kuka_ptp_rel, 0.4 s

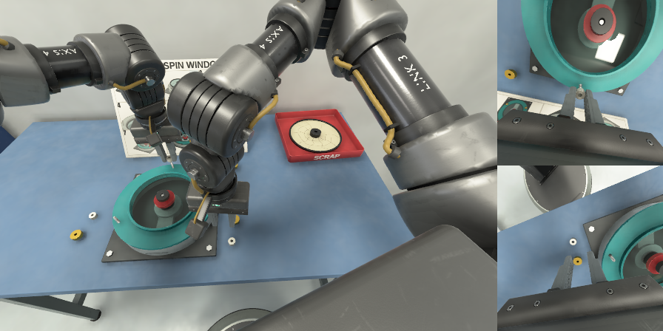R joints 114 7 -104 133 -66 10 62, 349 -65 95, 1 1 -100, 44 90 2, 28. L joints 109 -6 -117 65 -71 29 -36, 594 16 100, 0 0 -100, 30 96 0, 17. Torso joints 653. Base. Camera 122 -32 527, 62 -26 -74, -39 -92 0

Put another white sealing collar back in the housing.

R: PTP_REL {A1 -6.38, A2 -1.61, A3 -3.73, A4 1.79, A5 -0.54, A6 -8.19, A7 -8.17}
L: PTP_REL {A1 0.02, A2 -0.09, A3 0.14, A4 0.13, A5 -0.09, A6 -0.12, A7 0.30}
L: GRIP(0.0)
